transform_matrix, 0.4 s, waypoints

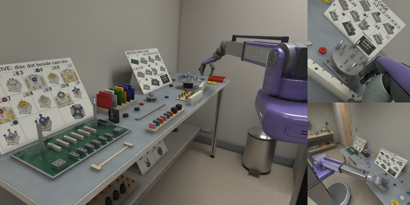R 410 -700 105, 0 0 -100, 100 -7 0, 42, tips 15 19 122, 21 76 123, 4 76 123, -12 77 120, -28 78 107. Base. Camera 284 866 394, 30 -90 -32, -95 -32 2
matrix: 0.075 0.997 0.001 0.410 0.997 -0.075 0.000 -0.700 0.000 0.001 -1.000 0.105; gripper: 0.042; thumb: 0.015 0.019 0.122; index: 0.021 0.076 0.123; middle: 0.004 0.076 0.123; ring: -0.012 0.077 0.120; little: -0.028 0.078 0.107
base: 0.000 0.000 0.000

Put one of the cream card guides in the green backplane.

matrix: -0.040 0.999 0.001 0.421 0.999 0.040 0.000 -0.708 0.000 0.001 -1.000 0.039
